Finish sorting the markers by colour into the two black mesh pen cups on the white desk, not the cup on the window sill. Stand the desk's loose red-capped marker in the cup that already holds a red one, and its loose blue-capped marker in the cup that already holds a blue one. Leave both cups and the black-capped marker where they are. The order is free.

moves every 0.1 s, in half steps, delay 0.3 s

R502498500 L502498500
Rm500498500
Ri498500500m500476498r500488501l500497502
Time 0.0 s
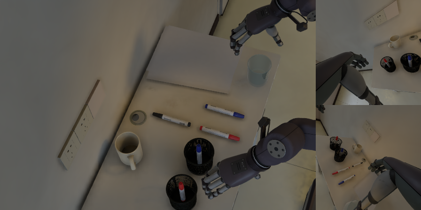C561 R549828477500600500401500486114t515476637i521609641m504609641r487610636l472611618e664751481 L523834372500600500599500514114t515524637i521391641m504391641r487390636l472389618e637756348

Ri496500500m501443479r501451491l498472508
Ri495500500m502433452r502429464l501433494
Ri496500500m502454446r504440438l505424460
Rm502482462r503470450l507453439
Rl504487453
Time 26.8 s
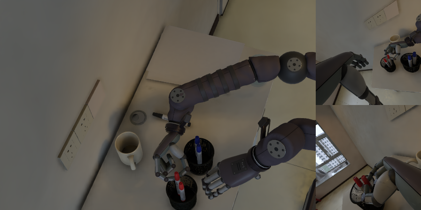C561 R483881392534541415408495461003t516528622i517554623m507538566r491537558l477535552e574836462 L523834372500600500599500514114t515524637i521391641m504391641r487390636l472389618e637756348

Rt500493500i499508499m500499503r500498503l500499502
Rt500495499m500499507r500498506l501498505
Rt500499499i499503500m500499507r500498506l501498505
Rm500500507r500499507l501499506
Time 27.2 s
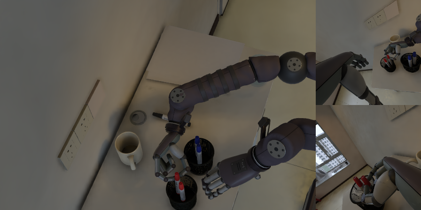C561 R483881392534541415408495461007t516525622i516556623m507538566r491537558l477535552e574836462 L523834372500600500599500514114t515524637i521391641m504391641r487390636l472389618e637756348

Rt500502500i500499500m500499506r500498506l500499506
Rm500499506r500498505
Rm500499504
hold
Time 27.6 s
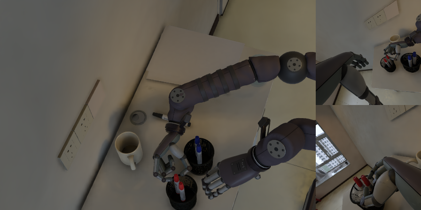C561 R483880392534541415408495461013t515521622i516562623m507537574r491534564l478533558e574836462 L523834372500600500599500514114t515524637i521391641m504391641r487390636l472389618e637756348

Rr500500501
hold
hold
hold
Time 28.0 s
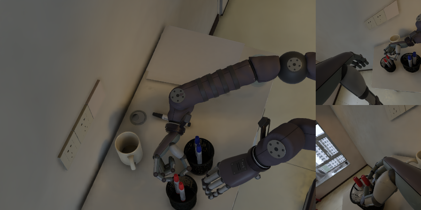C561 R483880392534541415408495461011t515523621i516562623m507535579r491532569l478532562e574836462 L523834372500600500599500514114t515524637i521391641m504391641r487390636l472389618e637756348

hold
hold
hold
hold
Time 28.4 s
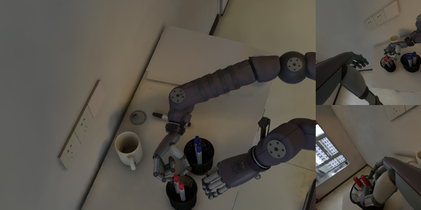C561 R483881392534541415408495461011t515523621i516562623m507535579r491532570l478532562e574836462 L523834372500600500599500514114t515524637i521391641m504391641r487390636l472389618e637756348

R501488506t499490500i499512499
R499474515t499486505i499515505
R500448529t500486505
R505424542
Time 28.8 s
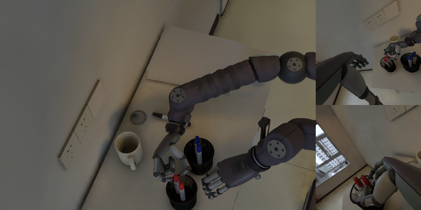C561 R483880392534541415408495461011t515523622i516562623m507535579r491532570l478532562e574836462 L523834372500600500599500514114t515524637i521391641m504391641r487390636l472389618e637756348

R513408552
R523402559
R532410555
R534422546
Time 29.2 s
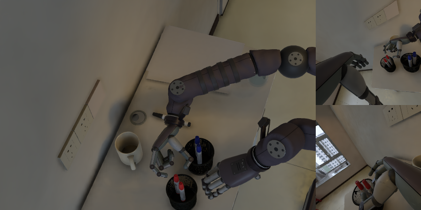C561 R483873396534541415408495461033t515507627i515576628m507535580r491532570l478532562e575832465 L523834372500600500599500514114t515524637i521391641m504391641r487390636l472389618e637756348

R532442534
R525460521
R517476513
hold
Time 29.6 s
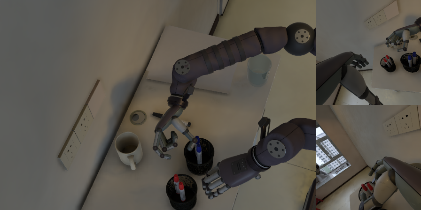C561 R487859405534541415408495461034t515507627i515576628m507535580r491532570l478532562e579820477 L523834372500600500599500514114t515524637i521391641m504391641r487390636l472389618e637756348

hold
hold
hold
hold
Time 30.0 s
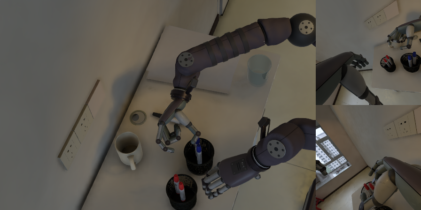C561 R489855407534541415408495461034t515507627i515576628m507535580r491532570l478532562e581815481 L523834372500600500599500514114t515524637i521391641m504391641r487390636l472389618e637756348

hold
hold
hold
hold
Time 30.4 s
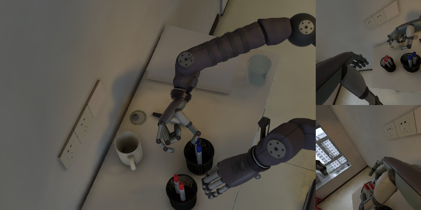C561 R489855407534541415408495461034t515507627i515576628m507535580r491532570l478532562e581815482 L523834372500600500599500514114t515524637i521391641m504391641r487390636l472389618e637756348

hold
hold
hold
hold
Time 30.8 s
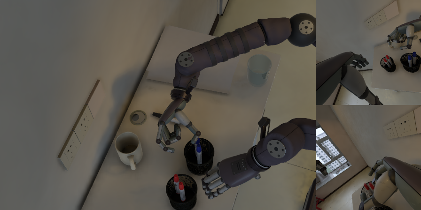C561 R489855407534541415408495461034t515507627i515576628m507535580r491532570l478532562e581815482 L523834372500600500599500514114t515524637i521391641m504391641r487390636l472389618e637756348

done
